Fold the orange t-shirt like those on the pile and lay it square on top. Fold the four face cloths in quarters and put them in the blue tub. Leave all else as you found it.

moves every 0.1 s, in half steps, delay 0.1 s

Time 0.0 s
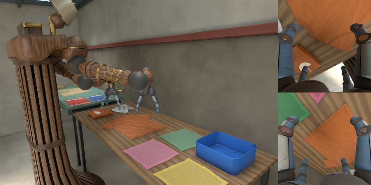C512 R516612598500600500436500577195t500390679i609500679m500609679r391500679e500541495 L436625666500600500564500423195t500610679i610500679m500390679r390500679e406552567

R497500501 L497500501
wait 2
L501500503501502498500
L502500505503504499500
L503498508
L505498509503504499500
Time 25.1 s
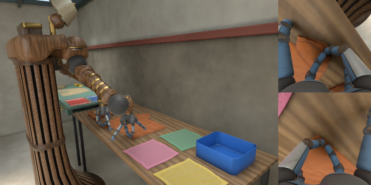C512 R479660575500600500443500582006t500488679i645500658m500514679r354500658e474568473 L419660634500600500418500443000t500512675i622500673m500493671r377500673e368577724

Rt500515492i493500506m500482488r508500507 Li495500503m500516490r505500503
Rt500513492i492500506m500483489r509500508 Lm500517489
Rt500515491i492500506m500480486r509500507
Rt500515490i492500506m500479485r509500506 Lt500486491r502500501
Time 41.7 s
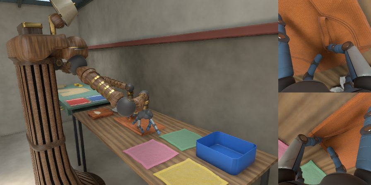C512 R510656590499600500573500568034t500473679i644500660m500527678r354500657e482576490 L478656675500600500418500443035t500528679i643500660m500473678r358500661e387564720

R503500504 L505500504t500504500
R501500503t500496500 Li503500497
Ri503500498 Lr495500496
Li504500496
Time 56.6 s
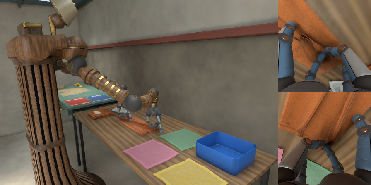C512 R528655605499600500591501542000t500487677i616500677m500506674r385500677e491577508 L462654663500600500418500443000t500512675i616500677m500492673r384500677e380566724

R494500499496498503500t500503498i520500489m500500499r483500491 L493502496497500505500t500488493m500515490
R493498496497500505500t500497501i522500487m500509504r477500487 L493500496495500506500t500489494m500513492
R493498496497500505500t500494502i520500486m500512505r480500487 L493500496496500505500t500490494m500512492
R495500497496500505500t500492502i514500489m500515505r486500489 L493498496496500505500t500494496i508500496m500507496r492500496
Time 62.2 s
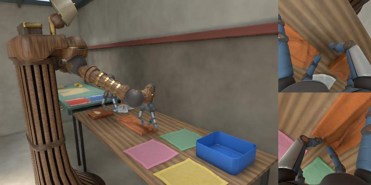C512 R512644594484598489587519546024t500479679i645500659m500522679r354500658e494568502 L429630660493600495418491443044t500532679i644500659m500468679r354500658e360558737

R511504505503498499500t500503500 L454472535506500492500e443474526
R511504505503496499500t500506497i499500500m500491495r501500501 L452476539505500494500
R509502504t500501500i501500499m500497500r500500499 L451480541504500495500
R511502505502498496500t500504498i501500499m500493497r501500501 L449482542
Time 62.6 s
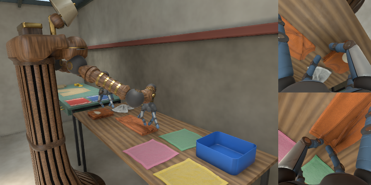C512 R515644595486598490586517548013t500484678i644500659m500517678r354500658e494568503 L419623668499600499418499443044t500532679i644500659m500468679r354500658e347552742

R511504505502498496500t500508496i499500500m500488494r504500503 L445484544
R511504505502498496500t500498501i504500496m500502501r497500497 L445484544e421472515
R509504504501498498500t500496502 L444484546
R509506504503496499500i503500497 L443484548
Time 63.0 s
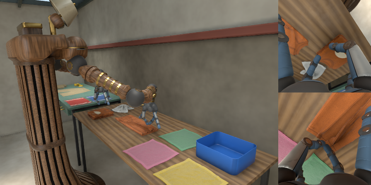C512 R517645596488599491586515550000t500490676i639500663m500508674r358500661e495568504 L408619678500600500418500443044t500532679i644500659m500468679r354500658e329548746

R509506504504496497500i503500497 L443484548
R509504504 L441484549
R511506505502498496500i503500497 L440486551e405468494
R511506505i504500497 L440486551e405466489
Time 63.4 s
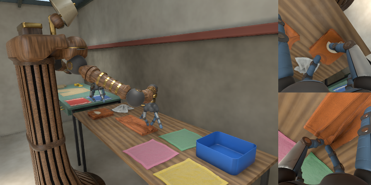C512 R520646597489599492585514552012t500484678i638500664m500515678r354500657e495568504 L396615688500600500418500443044t500532679i644500659m500468679r354500658e309542746

R509506504501496498500 L437486552e406466483
R507506504504496497500 L438486550
R507506504i505500496 L439488553
R507508504502498496500i505500496 L437488552
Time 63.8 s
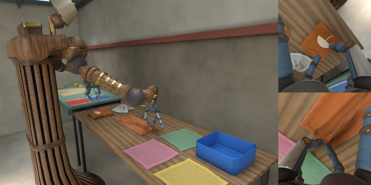C512 R522647599491599493583511554012t500484678i641500662m500516678r354500657e495568505 L382612700500600500418500443044t500532679i644500659m500468679r354500658e287535742

R506508505502496496500i504500496 L436488553
R506508505 L436490553
R507508504501498498500i503500497 L437490552e421470457
R505508503501498498500i503500497 L438492550e428472456
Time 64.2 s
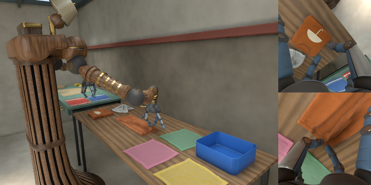C512 R524649600492600494583509556012t500484678i643500660m500516678r354500657e496568506 L369609711500600500418500443044t500532679i644500659m500468679r354500658e267530733

R505508504503498499500 L438492550e435474455
R505510504 L440492551e440478455
R505510504 L440492551e442480454
R503512504i503500497 L441496549e450486456
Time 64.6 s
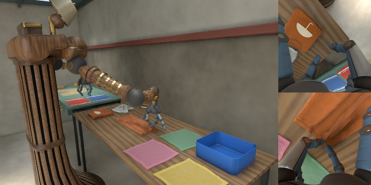C512 R526650601493600496582508557012t500484678i642500661m500516678r354500657e496569507 L355607723500600500418500443044t500532679i644500659m500468679r354500658e252524723

R504512502 L441496547e456484458
R504514502 L442496545e459482460
R502514501i503500497 L444496546
R502512501e502498505 L448496543
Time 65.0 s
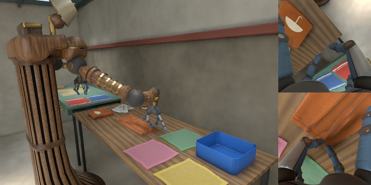C512 R527653602493600495582508557012t500484678i641500662m500516678r354500657e496570508 L343606733500600500418500443044t500532679i644500659m500468679r354500658e242521713

R500510500i503500497 L449498542e477456473
R500510500i503500497 L450500538e493402483
R499510497i503500497 L454498535e507380490
R499510497 L459496534e512390490
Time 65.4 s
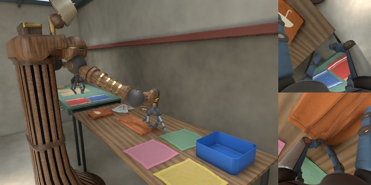C512 R527655602493600495582508557012t500484678i639500664m500516678r354500657e496570509 L331606743500600500418500443044t500532679i644500659m500468679r354500658e237510707

R499508497 L459498534e513416491
R498508499 L461500530e511438492
R500508500 L464498529e507450490
R500508500i506500495 L468500524e506462492
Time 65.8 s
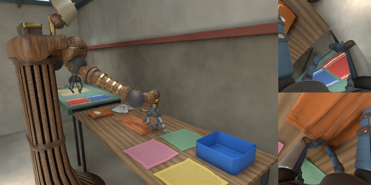C512 R527657602493600496582508557012t500484678i637500665m500516678r354500657e495571509 L323605750500600500418500443044t500532679i644500659m500468679r354500658e240491705

R499506497 L472500520e505474494
R499504497 L483500512e502484496
Ri505500496
Ri505500496
